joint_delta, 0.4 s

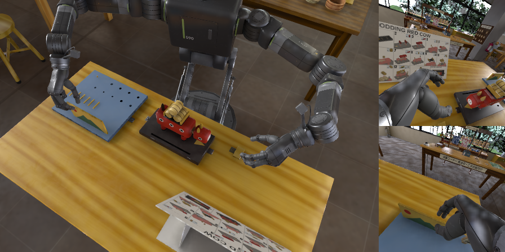R joints 110 79 -98 103 83 -51 49, 546 -370 100, 10 38 -92, 97 -24 1, 20, tips 15 29 124, 24 62 125, 6 64 125, -10 40 66, -21 39 60. L joints 84 66 -64 77 130 -63 7, 566 303 155, -18 -77 -61, -98 22 1, 58, tips 15 -10 124, 24 -83 125, 6 -83 125, -10 -40 66, -22 -39 60. Torso joints 188. Base. Camera 1017 228 900, -53 -15 -83, -29 96 1

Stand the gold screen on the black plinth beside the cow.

R480500494499492520503490t500505500i500495500m500494500r500500499l500500500 Lt500499500i500500500m500500500r500500499l500501500 B500500500
